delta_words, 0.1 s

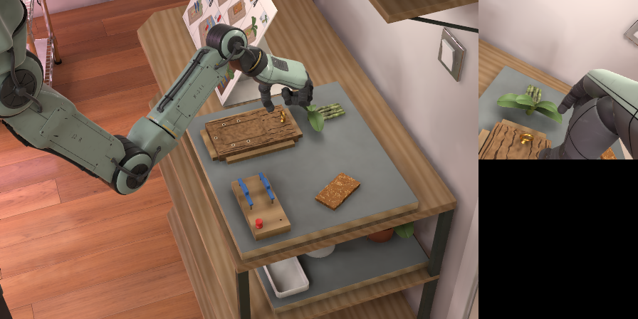R 67 1243 1414, 6 100 6, 99 -7 12, 43, tips 19 14 148, 19 99 150, 8 52 90, -14 48 79. Base. Camera 1372, -3 71 70, 100 4 0

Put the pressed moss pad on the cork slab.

R right 12 up 5 near 24 tipaway 2 ccw 15 tipright 4 open 1t500500500i500500500m500500500r500500500 B500500500
